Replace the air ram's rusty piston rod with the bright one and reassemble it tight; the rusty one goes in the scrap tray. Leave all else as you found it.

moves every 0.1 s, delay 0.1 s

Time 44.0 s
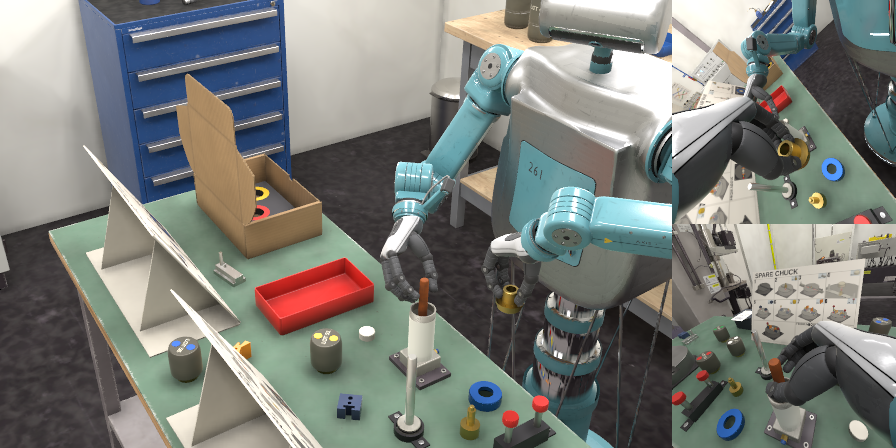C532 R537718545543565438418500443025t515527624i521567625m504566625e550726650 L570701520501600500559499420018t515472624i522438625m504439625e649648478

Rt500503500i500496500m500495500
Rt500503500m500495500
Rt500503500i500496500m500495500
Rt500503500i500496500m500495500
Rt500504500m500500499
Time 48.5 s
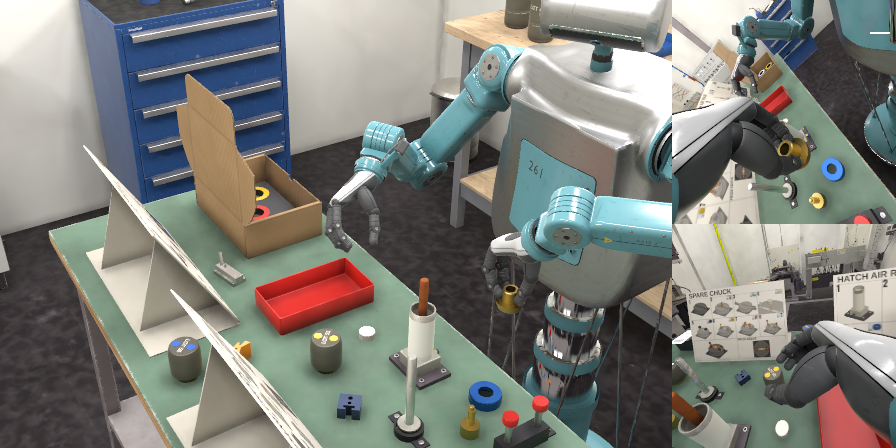C532 R514710569527566430407500463035t515522624i522572625m504572625e547722668 L570701520501600499559499420018t515472624i522438625m504439626e649648478

R537497465500485500500
R535499466499486500500
R531501469499488499500
R523505476500493499500
R513508485500497500500
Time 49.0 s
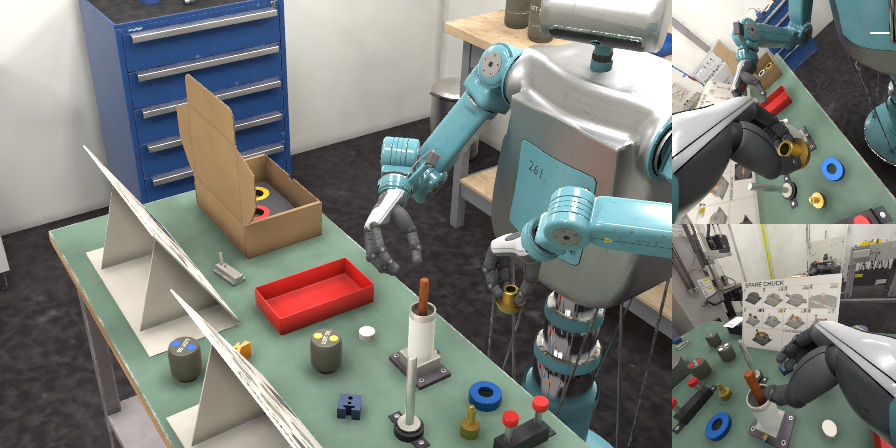C532 R532711553543566438417500444035t515521624i522572625m504572625e546723654 L570701520501600499559499420018t515472624i522438625m504439626e649648478

R506506493
hold
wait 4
R499500501
hold
hold
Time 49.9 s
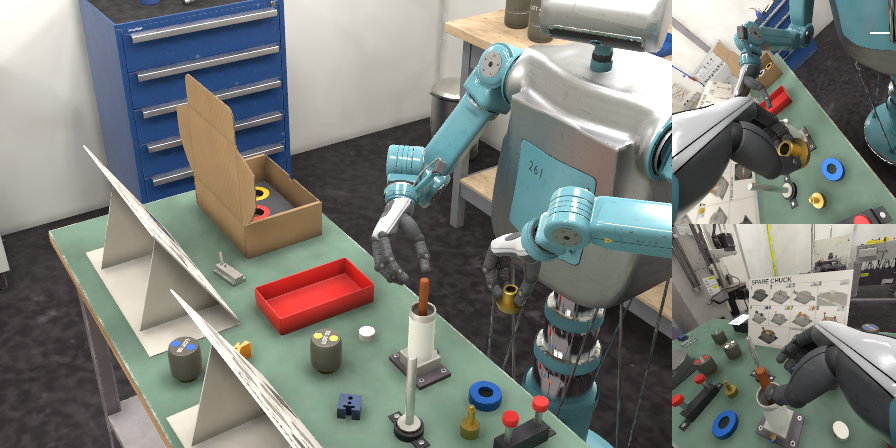C532 R533712551543566438418500443035t515521624i522572625m504572625e547723654 L570701520501600500559499420018t515472624i522438625m504439626e649648478

hold
R505507494
R509514487t500503500i500498500m500497500
R510515485t500505500i500496500m500495500
R509512488i500496500m500495500
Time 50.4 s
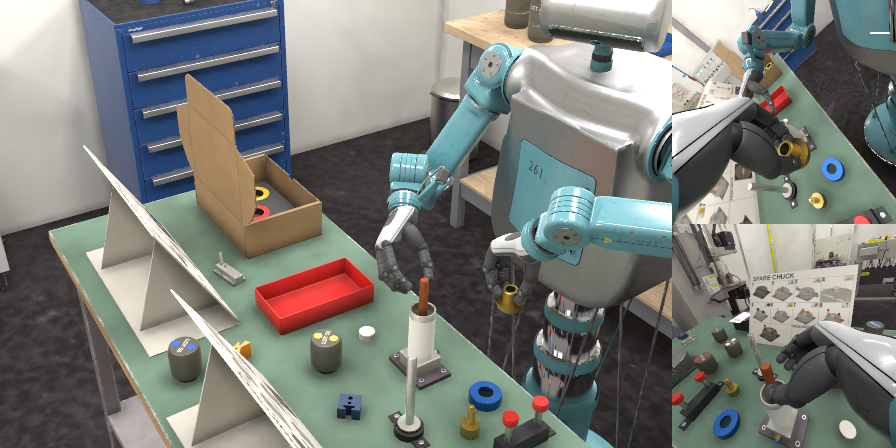C532 R536716547543566438418500443031t515524624i522570625m504570625e550725651 L570701520501600500559499420018t515472624i522438625m504439626e649648478

R505508493t500504500i500496500m500495500
Rt500503500i500496500m500495500
Rt500503500i500496500m500495500
Rt500503500i500496500m500495500
Rt500503500i500496500m500495500
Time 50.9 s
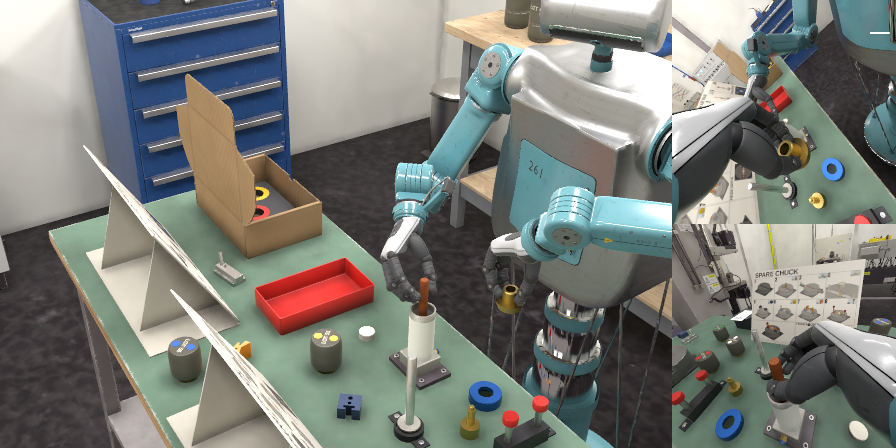C532 R537718545543566438418500443019t515529624i521564625m504562625e551726650 L570701520501600500559499420018t515472624i522438625m504439626e649648478

Rt500504500i500496500m500495500
Ri500495500m500494500
Rt500504500i500495500m500494500
Rt500499500i500495500m500500499
R501500500i500495500
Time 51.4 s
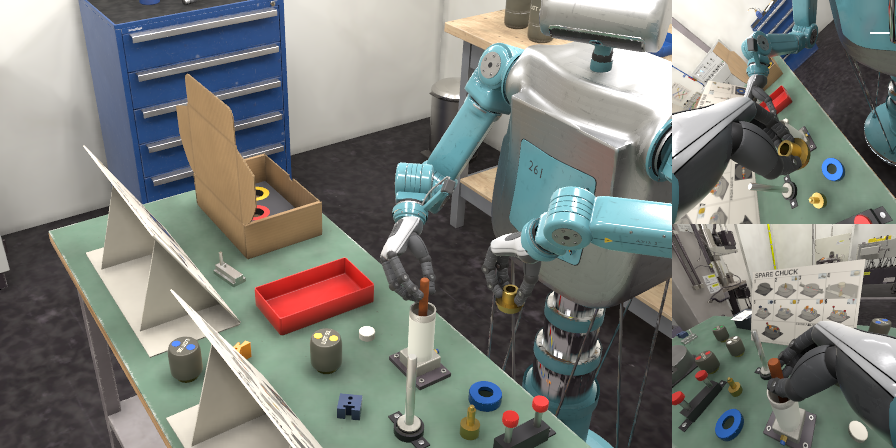C532 R537718545543566438418500443012t515530625i522558626m504557626e551726650 L570701520501600500559499420018t515472624i522438625m504439626e649648478

R501499500t500506498i499498499m500496498
R501493500500500499500t501513497i499495498m500493499
R500486500i499496498m500494499
R500478500t502513497i500494498 Lm500503499
R500472500t502514496i500493497m501494497e486491491
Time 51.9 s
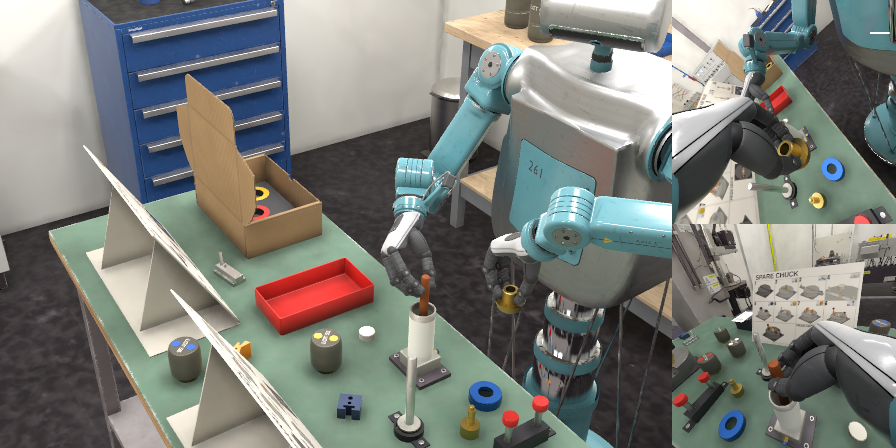C532 R537713545543565438418500443010t514532624i521557626m503556626e549724648 L570701520501600500559499420018t515472624i522438625m504439625e649648478

R500468500t502515495i499491496
R499468500t502517494m501493496
R500473500i499490496m501492496
R500480500e487490494
R500489501e490492500
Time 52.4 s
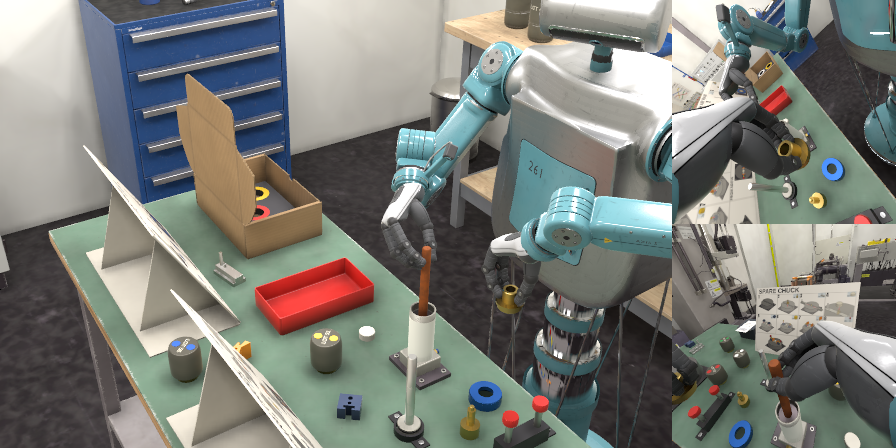C532 R537699545543565438418500443009t515532624i521557625m504556626e542719642 L570701520501600500559499420018t515472624i522438625m504439625e649648478

R500496501e495497501
hold
hold
hold
hold
R500491500
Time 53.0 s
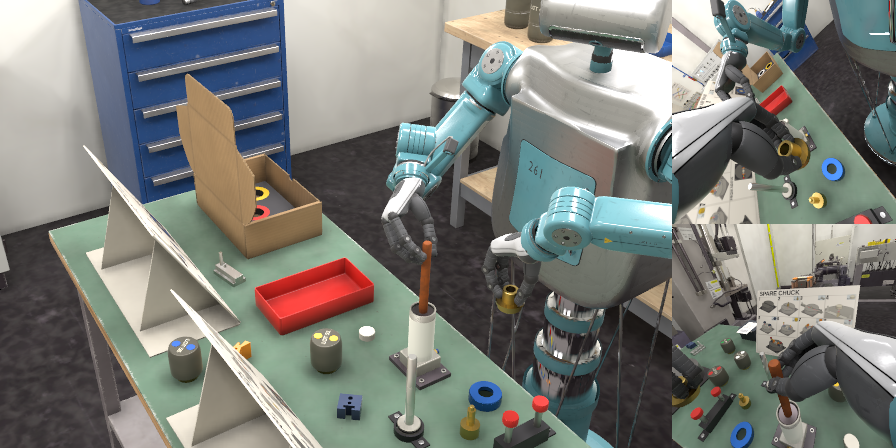C532 R537698545543565438418500443009t515532624i521557625m504556626e541718643 L570701520501600500559499420018t515472624i522438625m504439625e649648478

R500482500
R499472501e486484490
R496468505500501500500e482480493
R483477518500506500500e485487507
R470492531500511500500e491498523
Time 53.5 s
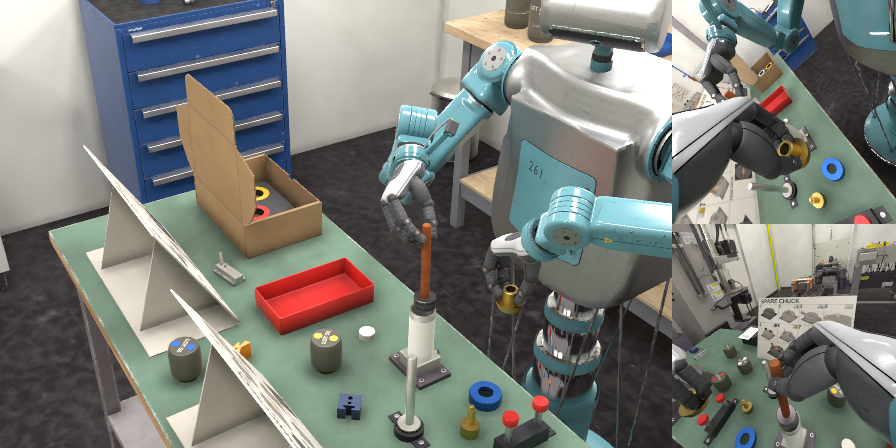C532 R536687547542565437417500444009t515532624i521557625m504556625e534711641 L570701520501600500559499420018t515472624i522438625m504439625e649648478

R463502539500513500500
R461506540500513500500
R462508540500513500500t503517495
R462509540501514500500
R462509540501514500500
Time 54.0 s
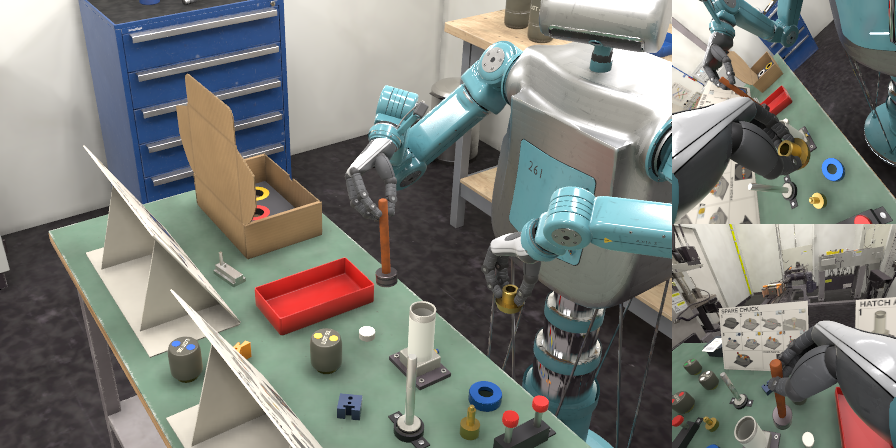C532 R515689567526565429406500466009t515532624i521557625m504555625e534713660 L570701520501600500559499420018t515472624i522438625m504439625e649648478

R461508539500513500500
R461508539500513500500
R462509539500514500500
R466515536501513500500
R470522531501511500500
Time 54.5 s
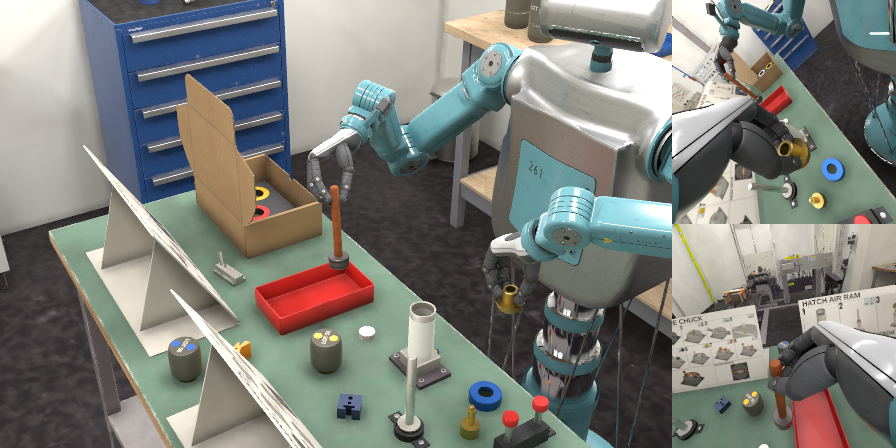C532 R494694588508565425400501490009t516532624i521557625m505555625e539714675 L570701520501600500559499420018t515472624i522438625m504439625e649648478

R481531519500507501500
R492538508
R499533502500501500500
R501523500
R501511500
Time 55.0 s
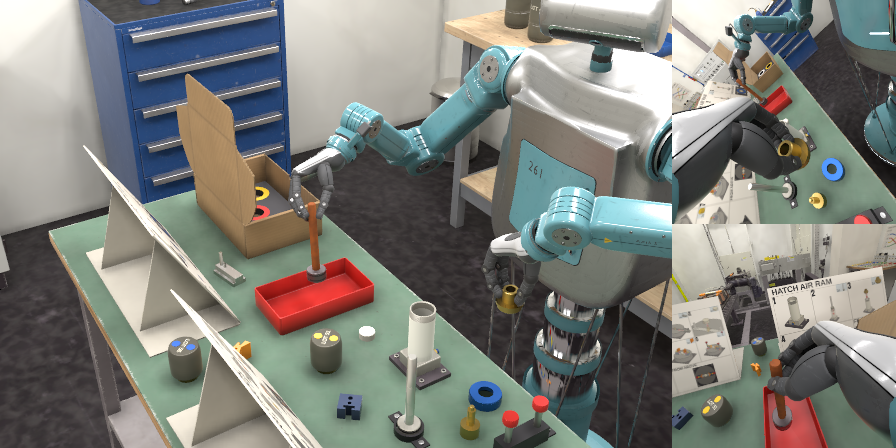C532 R487711595501566425400500499009t516532624i521557625m505555625e549720681 L570701520501600500559499420018t515472624i522438625m504439625e649648478

hold
hold
R500499500
Lt503488496m501504498
hold
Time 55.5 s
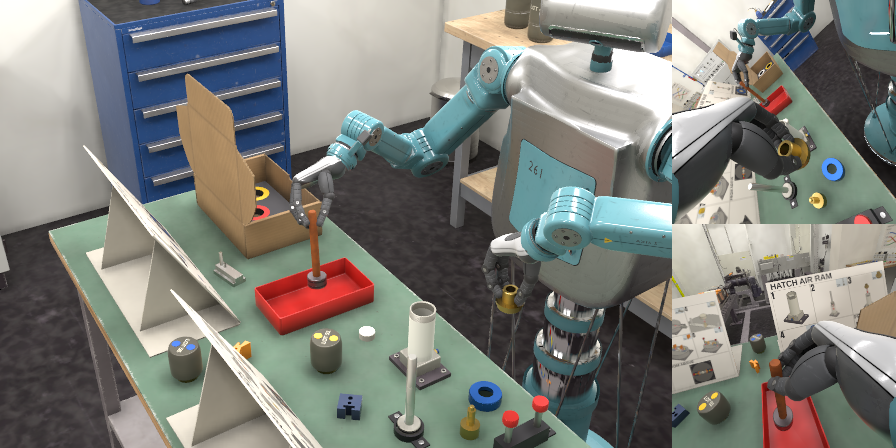C532 R487713595501566425400500499009t516532624i521557625m505555625e550720681 L570701520501600500559499420018t515472624i522438625m504439625e649648478

R500503500501500501500
R501511500502500502500
R501518500503500502500i499491497 Lt501487497m500502499
R501522500504500503500
R501519500503500503500
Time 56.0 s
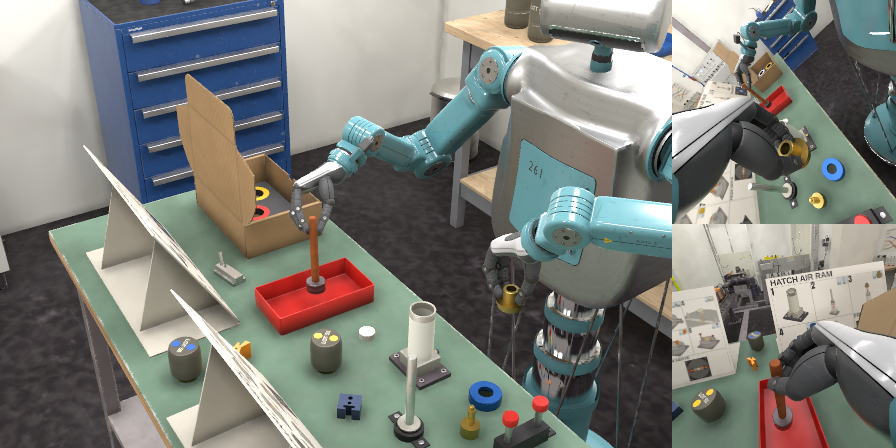C532 R487718595499569427400498499009t516532624i521557625m505555625e553721682 L570701520501600500559499420018t516472624i522438625m505439625e649648478

R500514500502500501500
R500510500
R500507500
R501505500t500508498i500495498m500496498
Rt499500500i500499500m500499500
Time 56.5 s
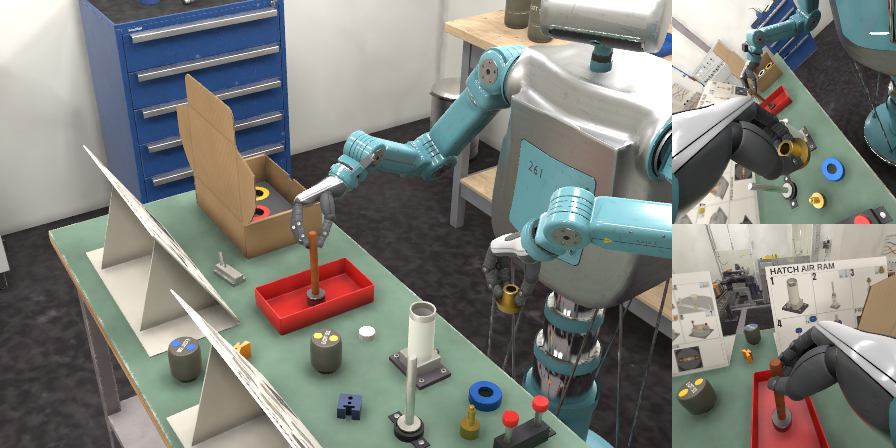C532 R487725595498570429400496498009t516532624i521558625m504555625e555723682 L570701520501600500559499420018t516472624i522438625m505439625e649648478

Rt500499500i500501500m500501500
Rt500499500i500502500m500502500
Rt500499500i500503500m500503500
Rt500498500i500503500m500503500
Rt500492499i500509500m500511500
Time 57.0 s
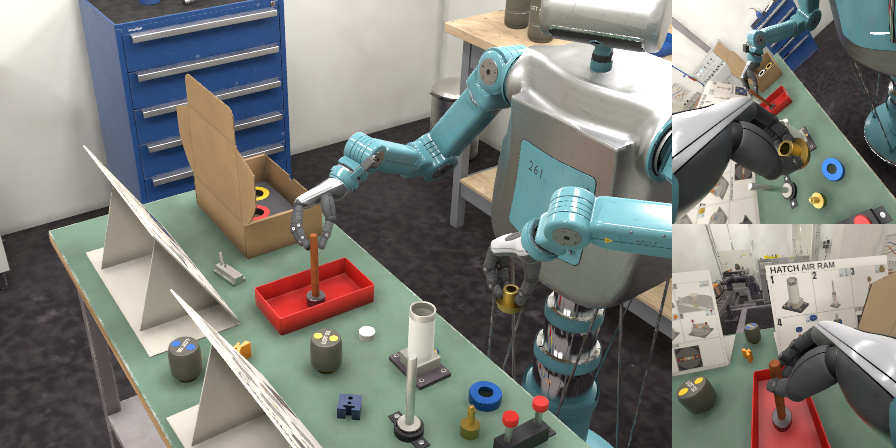C532 R487725595498570429400496499014t515529625i521560626m504558625e555723682 L570701520501600500559499420018t516472624i522438625m505439625e649648478

Rt500491499i500509500m500512500
Rt500494500
Rt500499500
hold
Rt500502500 Lt500488497m500503499
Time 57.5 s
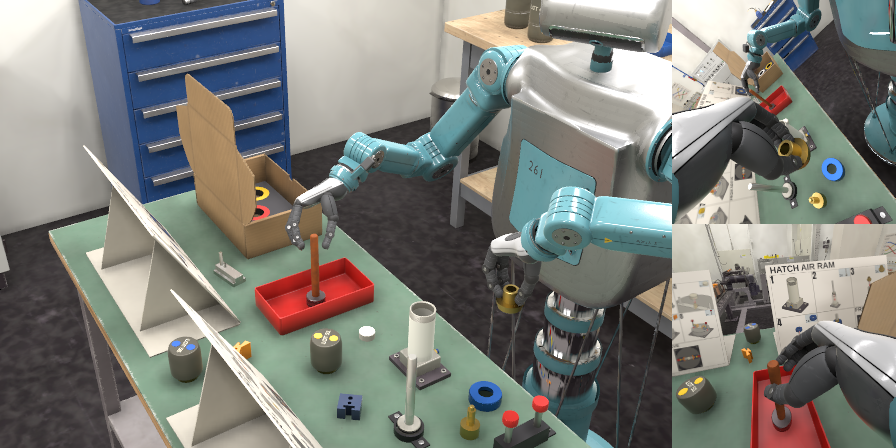C532 R487725595498570429400496499032t515522624i521570626m504570625e555723682 L570701520501600500559499420018t516472624i522438625m505439625e649648478

hold
hold
R500492508t500498500i500502500m500502500
R501484514e495491514
R504480507500498500500
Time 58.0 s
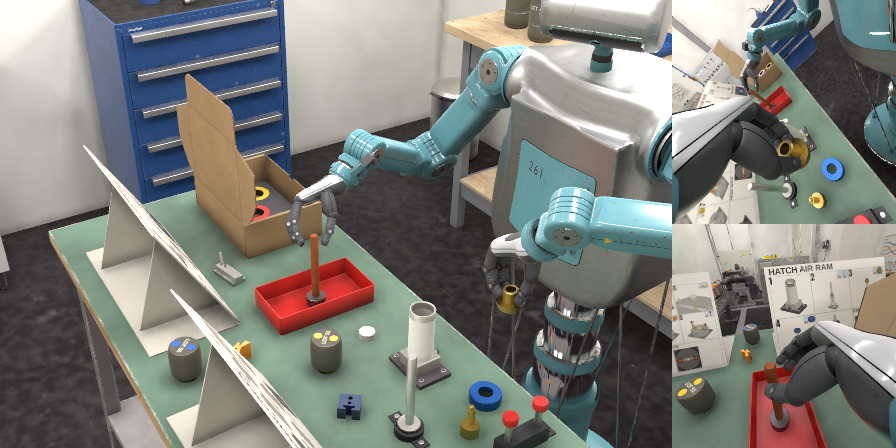C532 R487722598498570429400496499034t515522624i521571626m504571625e554721685 L570701520501600500559499420018t515472624i522438625m505439625e649648478

R507480492499496500500i500501500
R510487472498494499500
R512496457498493499500
R512501450498493499500
R513501449498493499500
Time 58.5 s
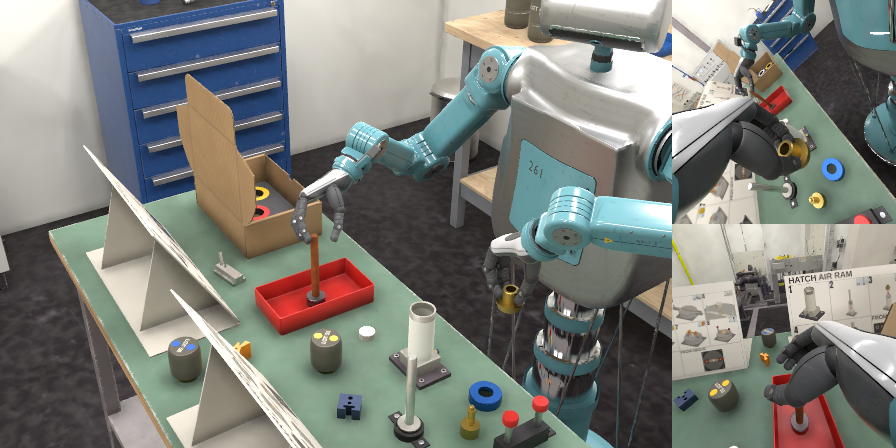C532 R493717582507568427401497488035t515521624i521572626m504572625e548722674 L570701520501600499559499420018t515472624i522438625m505439625e649648478

R514501450498493499500
R516501450498493499500
R518501451497493499500
R519501452497494499500
R521501453498494499500 Lt502488497
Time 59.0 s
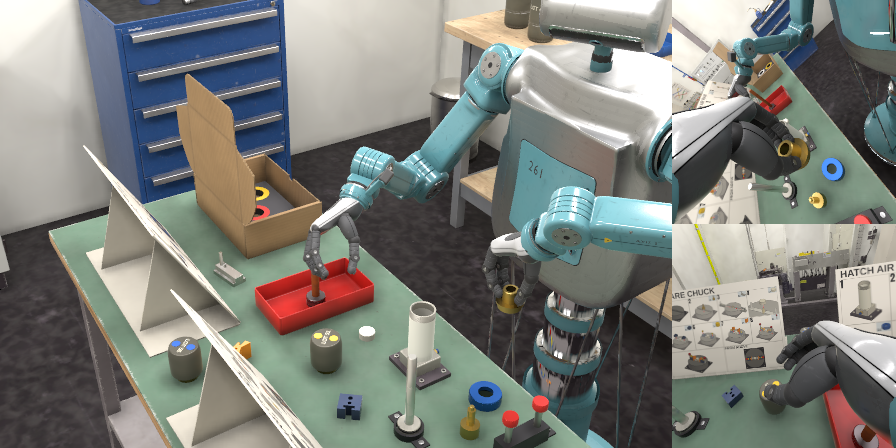C532 R502718555517565426403499476035t515521624i521572626m504572625e547723654 L570701520501600499559499420018t515472624i522438625m505439625e649648478

R523501453498493499500e499496469
R525501454498493499500e491491476
R526501455498493499500e485486481
R527501456498493499500e482482481
R526502457498493498500e484481479
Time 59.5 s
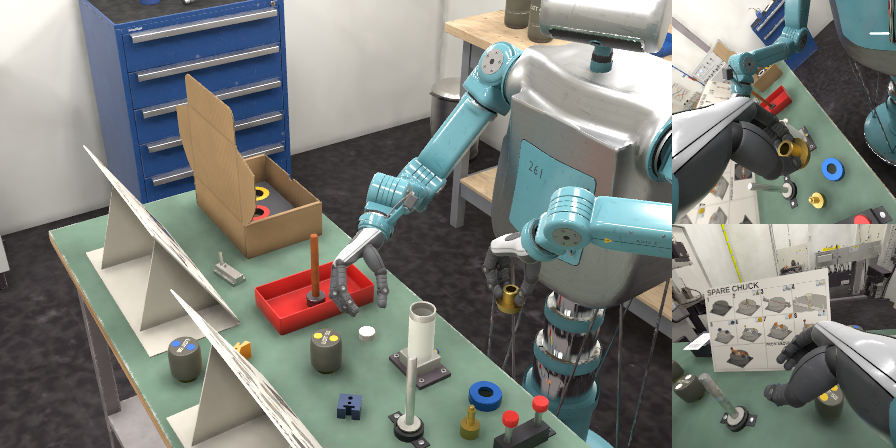C532 R516718530528563427407499463035t515521624i521572626m504572625e542717640 L570701520501600499559499420018t515472624i522438625m505439625e649648478

R525504459498494498500e494486475
R523505463498495499500e504493473
R517507472
R510508482499499500500
R505506492
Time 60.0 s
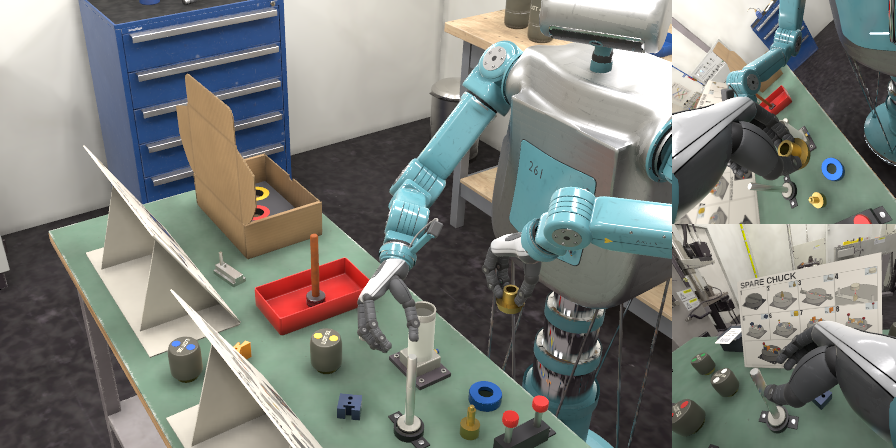C532 R526721513535560428410500456035t515521624i521572626m504572625e542714628 L570701520501600500559499420018t515472624i522438625m505439625e649648478

hold
hold
hold
R503506493
R506512486t500503500i500496500m500497500
R508514484500499499500t500505500i500494500m500495500
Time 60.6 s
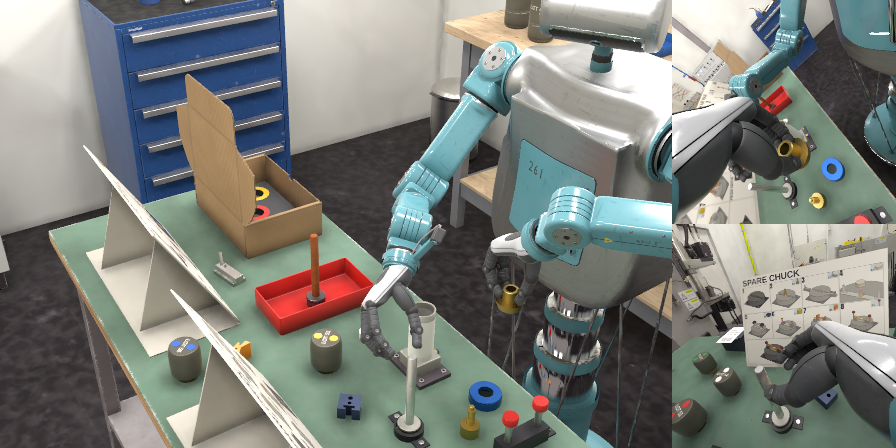C532 R527723510535560428410500456035t515521624i521572626m504572625e545714625 L570701521501600500559499420018t515472624i522438625m505439625e649648478

R507511487i500494500m500495500
R504506492t500504500i500494500m500495500
Rt500504500i500494500m500495500
Rt500504500i500494500m500495500
Rt500504500i500494500m500495500
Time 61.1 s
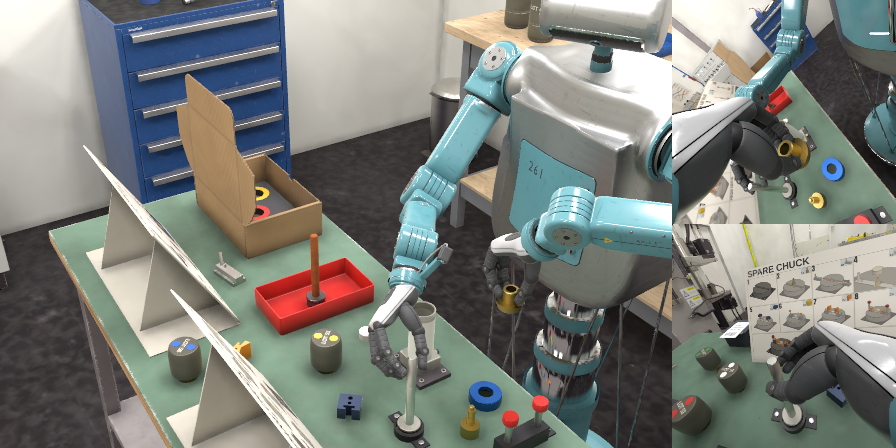C532 R529727506536560428410500456020t515528624i521563626m504564626e547714622 L570701520501600500559499420018t515472624i522438625m505439625e649648478

Rt500504500i500494500m500495500
Rt500504500i500493500m500495500
Rt499500500i500498499m500494500
Rm500494500
Rt500502500i500498499m500499500
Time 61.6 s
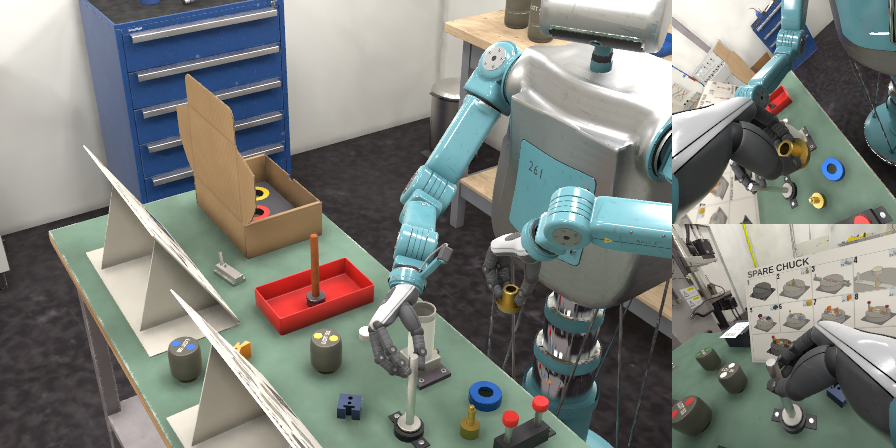C532 R529727506536560428410500456012t515530625i521558626m504557626e547714622 L570701520501600500559499420018t515472624i522438625m505439625e649648478

Rt501510498i500492499m500499499 Lt503488497
R500499500t501516496i499489497m500498498
R500493500i499488496m500496497
R500486500t501515496i499487496m500496498
R500479500t503516495i499487495
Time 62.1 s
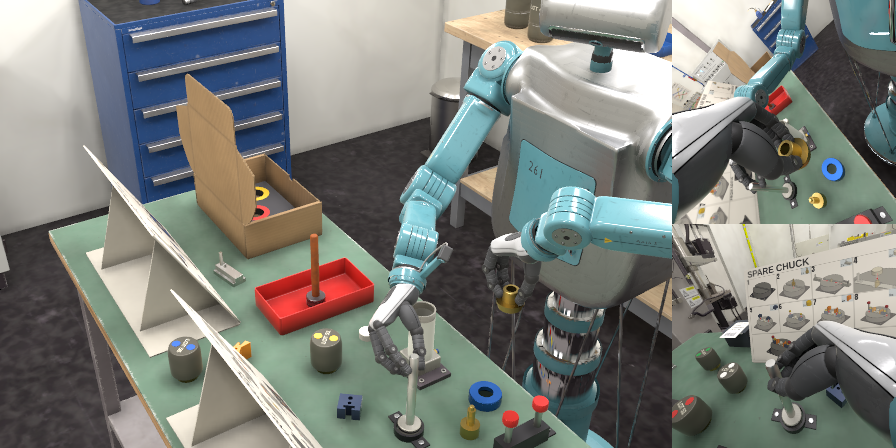C532 R529726506536560428410500456009t514531625i521556626m504555625e546713622 L570701520501600500559499420018t516472624i522438625m505439625e649648478

R500473500t503518494i499486495m500496499
R500465500499499500500t504520493i499485494e489488496
R500458500499498499500m500496498e487484495
R499453501499498499500e485480493
R500449502499498499500t504519494e479474495
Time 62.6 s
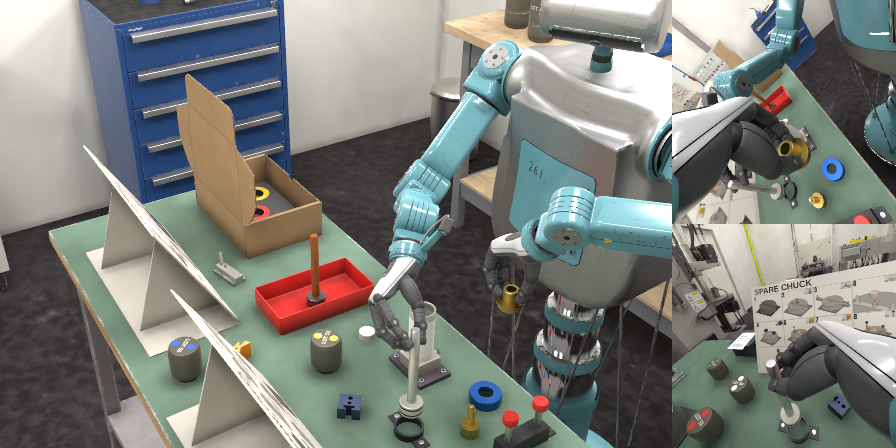C532 R529708506537559428411501454008t514532624i522556627m504555625e541706619 L570701520501600500559499420018t516472624i522438625m505439625e649648478

R501449508498498499500e477475500
R502453517498497499500e481482506
R503463530498496499500e480489520
R504475542498496499500e476492534
R505488549498496499500e477499544 Lt500488497i499510497
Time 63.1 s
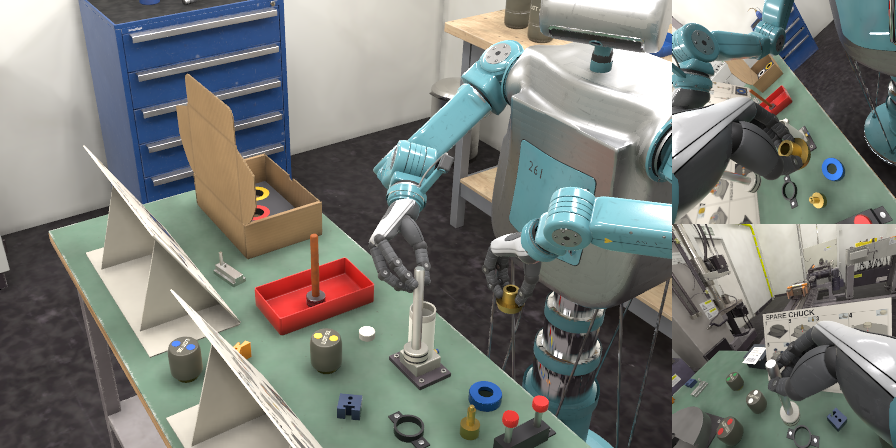C532 R531685515542556428413500450008t514532625i522556627m504555625e529698627 L570701520501600500559499420018t516472624i522438625m505439625e649648478

R506496551498496498500e485506547
R506500550498496498500e492510548
R506501549498496498500e496509547
R505506542498496498500e500509543
R504511532e503509536
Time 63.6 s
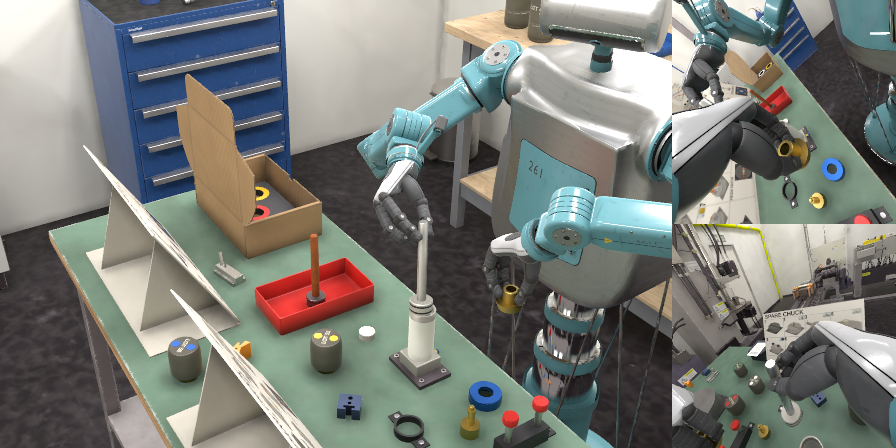C532 R534683541547552429417500445008t514532625i522556627m504555625e525702651 L570701520501600500559499420018t515472624i521438625m505439625e649648478

R502514517499498500500
R501514506
R500509500t505520494i498484494m501496499
R500503500
R500500500500500499500
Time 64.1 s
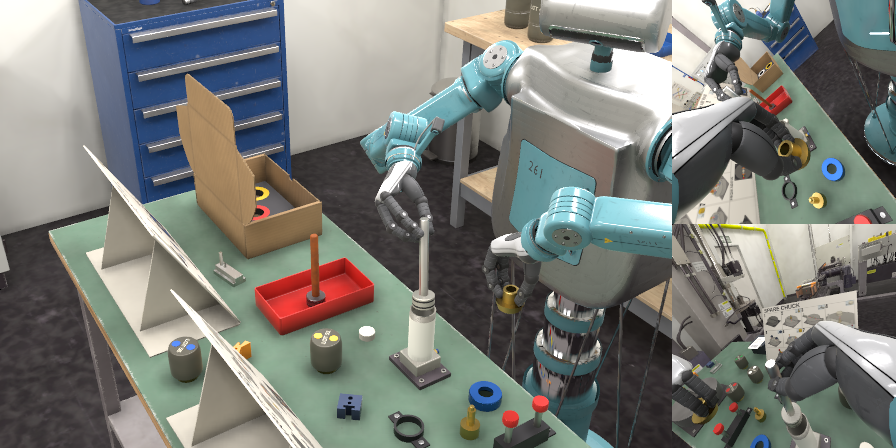C532 R535689548549551430418500443008t515532625i523556627m504555625e527705658 L570701520501600500559499420018t515472624i521438625m505439625e649648478

hold
hold
R500502501
R500504503
R500505503
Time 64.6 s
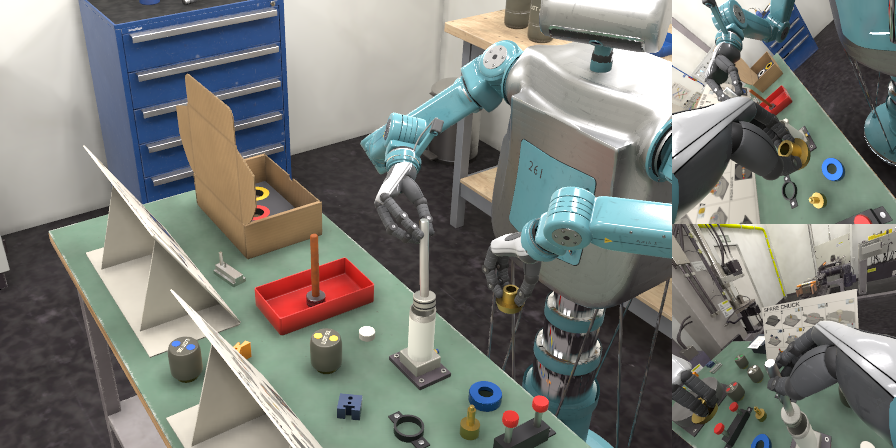C532 R535690548550551430418501443008t515532625i523556627m504555625e527705658 L570701520501600500559499420018t515472624i521438625m505439625e649648478

R500504502i497483493
R501504501
R501504501
R499502503
R498500505
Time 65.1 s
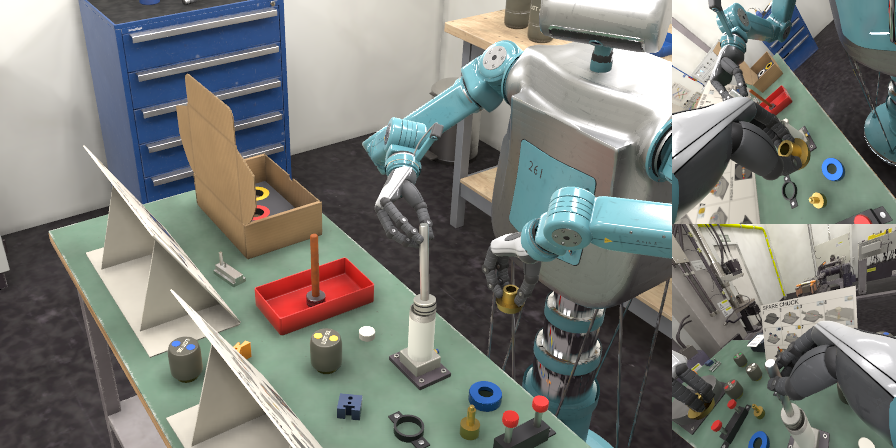C532 R535693549549551430418500443009t515532625i522556627m504555625e528706660 L570701520501600500559499420018t515472624i521438625m505439625e649648478

R498499507
R498500507t506520493
R499500503502500501500
R500500498503500501500
R502500494504500502500
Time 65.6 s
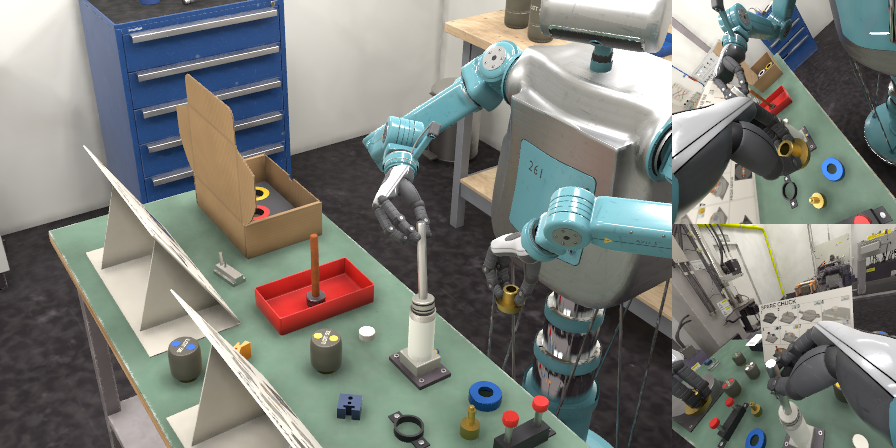C532 R534693551549552430418501443009t515532625i522556627m505555625e528705661 L570701520501600500559499420018t515472624i521438625m505439625e649648478

R503502491505500502500
R504504489506500502500
R505505489506500502500
R503504493
R501501498
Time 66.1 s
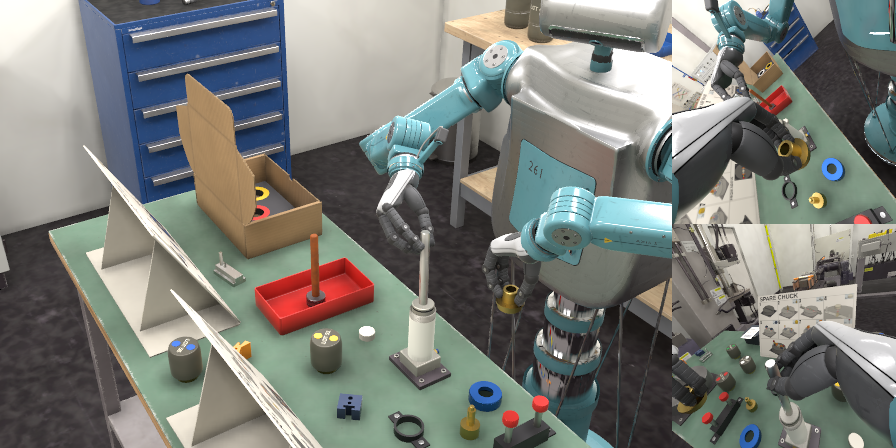C532 R536695546547561436418503443009t516532625i522556627m505555625e526704654 L570701520501600500559499420018t515472624i521438625m505439625e649648478

R500499501500500500500
hold
R500501500
R501509500
R501519500
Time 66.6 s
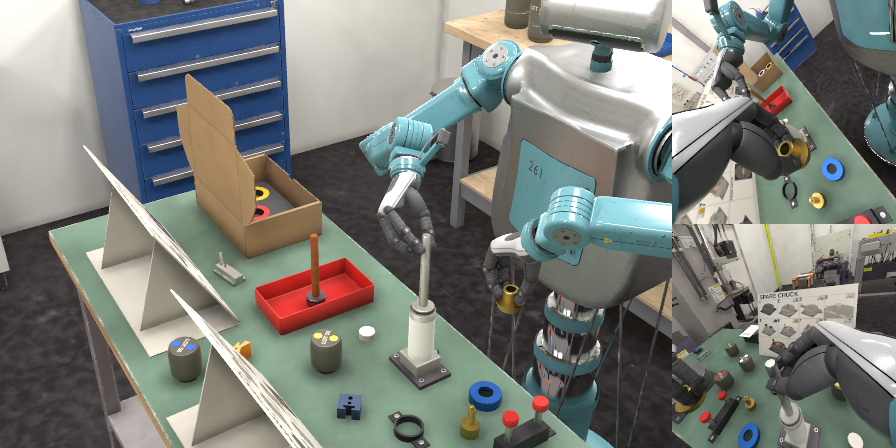C532 R536696546547561436418503443009t516532625i522556627m505555625e527704654 L570701520501600500559499420018t515472624i521438625m505439625e649648478

R500527500
R500531500
R500531500
R501528499
R500521499e505505506
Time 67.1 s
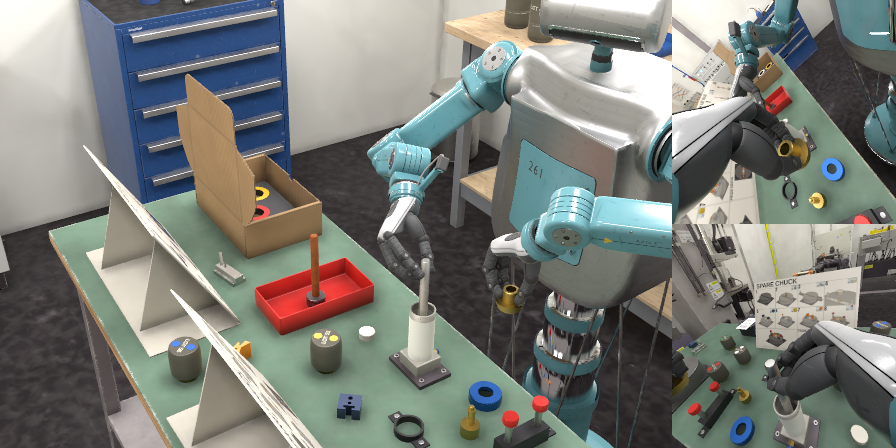C532 R536711546547561436418503443009t516532625i522556627m505555625e532711659 L570701520501600500559499420018t515472624i521438625m505439625e649648478

R501514500
R500510501
R500508500t504515495i498487495m500498499
R500504500t501505499i499496499m500499500
Rt500499500i500501500m500501500
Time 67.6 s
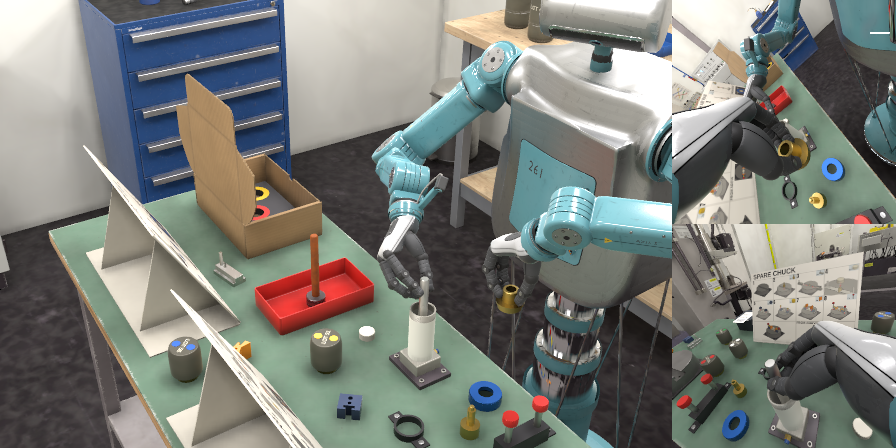C532 R536718545547561436418503443009t516531625i522556627m504555625e534712660 L570701520501600500559499420018t515472624i521438625m505439625e649648478

Rt500499500m500502500
Rt500498500i500502500m500503500
Ri500502500m500503500
Rt500495499i500507499m500507500
Rt500491499i500512498m500512500
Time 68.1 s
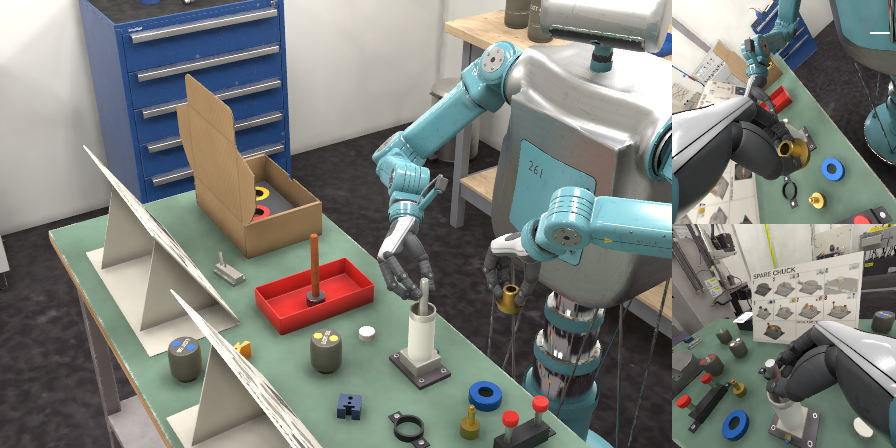C532 R536718546547561436418503443016t515528625i522560627m504559625e534712660 L570701520501600500559499420018t515472624i521438625m505439625e649648478

Rt500494500
Rt500499500i499506499
Lt502488497
hold
hold
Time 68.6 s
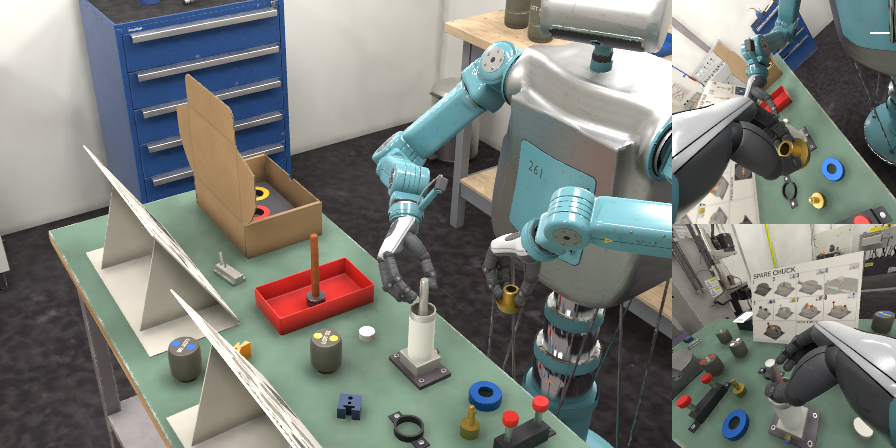C532 R536718546547561436418503443031t515524624i521570625m504569625e534712660 L570701520501600500559499420018t516472624i521438625m505439625e649648478

hold
R495493507t500494500i500505500m500506500 L491499506
R488485515t500490500i500509500m500510500 L481499514
R478482523 L471500522
R470482527501500501500 L463499527
